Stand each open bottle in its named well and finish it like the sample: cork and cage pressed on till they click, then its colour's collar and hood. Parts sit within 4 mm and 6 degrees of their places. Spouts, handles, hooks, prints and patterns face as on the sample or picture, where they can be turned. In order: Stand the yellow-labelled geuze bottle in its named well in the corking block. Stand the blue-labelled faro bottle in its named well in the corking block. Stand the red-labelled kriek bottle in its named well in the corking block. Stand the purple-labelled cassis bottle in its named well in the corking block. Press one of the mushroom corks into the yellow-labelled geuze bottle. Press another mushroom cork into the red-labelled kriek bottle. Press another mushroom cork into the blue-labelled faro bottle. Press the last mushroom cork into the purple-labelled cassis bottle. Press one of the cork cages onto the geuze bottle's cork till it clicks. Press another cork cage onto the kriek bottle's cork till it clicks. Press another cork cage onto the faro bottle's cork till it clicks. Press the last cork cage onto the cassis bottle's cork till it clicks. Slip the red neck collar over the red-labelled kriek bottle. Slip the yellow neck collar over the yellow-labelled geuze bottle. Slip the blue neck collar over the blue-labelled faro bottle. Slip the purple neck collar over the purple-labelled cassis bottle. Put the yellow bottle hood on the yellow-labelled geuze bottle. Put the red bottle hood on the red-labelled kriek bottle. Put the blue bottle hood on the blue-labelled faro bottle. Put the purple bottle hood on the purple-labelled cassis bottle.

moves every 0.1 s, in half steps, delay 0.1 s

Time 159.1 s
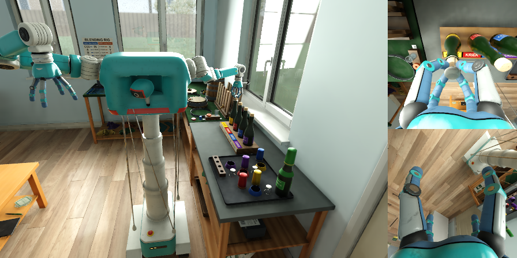C526 R373558440499600501599501514126t500427623i572500623m500572623r428500623e313526473 L589621661500600500581500441020t500518622i516500622m500484621r485500621e528573622

L500502500t500499501i500500502m500499502r499500502
L500506500t500500503i502500504m500498504r498500504
L500512500t500501503i505500504m500496504
L500516500t500493497i490500495m500509496r509500496
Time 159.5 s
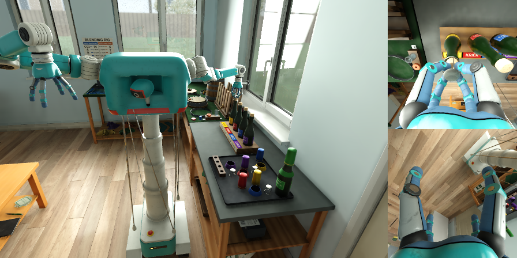C526 R373558440499600501599500514126t500427623i572500623m500572623r428500623e313526473 L589623661500600500581500441015t500514623i512500622m500486623r487500623e528574622

L498520499t500484490i477500486m500523485r524500485
L498526499499500502500t500485491i477500486m500523485r525500484
L500526500t500491495i490500495m500517490r518500490
Lt500498500i505500504m500509496r509500496
